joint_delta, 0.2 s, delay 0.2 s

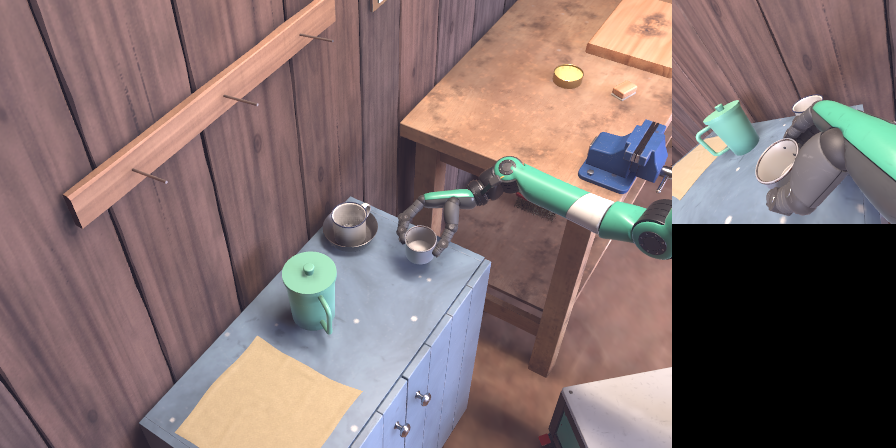R joints 52 22 65 66 -61 -14, 655 -361 83, 56 63 -53, 77 -63 6, 65, tips 21 15 153, 30 100 155, 6 101 155. Camera 1007 772 1414, -9 -68 -73, -98 18 -4

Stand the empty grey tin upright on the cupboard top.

R523506396598482442485t502531495i500481497m500489498
